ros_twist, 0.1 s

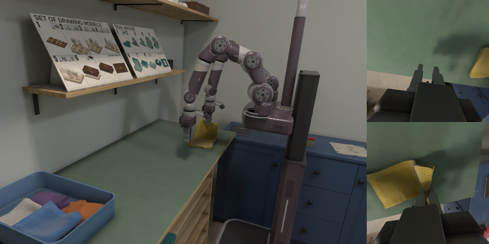R 390 -94 966, 1 -11 -99, 1 -99 11, 12. L 374 307 989, 0 0 -100, 1 -100 0, 26. Base. Camera -80 1469 1463, 37 -88 -29, -92 -40 5

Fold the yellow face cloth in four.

right_twist: {linear: {x: 0.002, y: 0.103, z: 0.051}, angular: {x: -0.23, y: 0.09, z: 0.04}}
right_gripper: {position: 0.007}
left_twist: {linear: {x: 0.000, y: 0.000, z: 0.000}, angular: {x: 0.00, y: 0.00, z: 0.00}}
left_gripper: {position: 0.026}
cmd_vel: {linear: {x: 0.000, y: 0.000}, angular: {z: 0.00}}
